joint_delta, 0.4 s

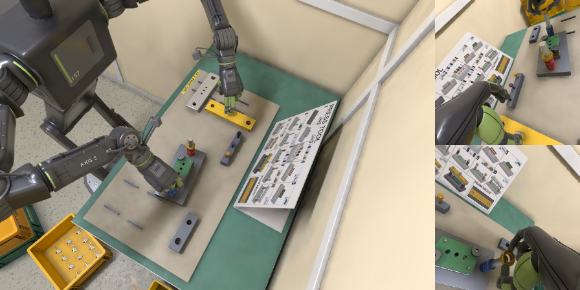R joints 102 45 -112 117 53 -69 88, 494 -167 153, 0 0 -100, 100 -9 0, 14, tips 17 26 106, 18 67 108, 6 45 65, -10 42 58, -22 41 52. L joints 101 57 -112 103 94 -40 -1, 511 206 155, 0 0 -100, -71 71 0, 70, tips 15 -4 124, 24 -89 126, 7 -89 125, -10 -40 66, -21 -40 59. Torso joints 479. Base. Camera 719 -380 972, -16 44 -88, 89 46 7

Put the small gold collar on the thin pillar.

R496500499500495501502486t500502499i501495498m500500500r500499501l501499501 L500500500500500500500501t500500500i500500500m500500500r500500499l500500500
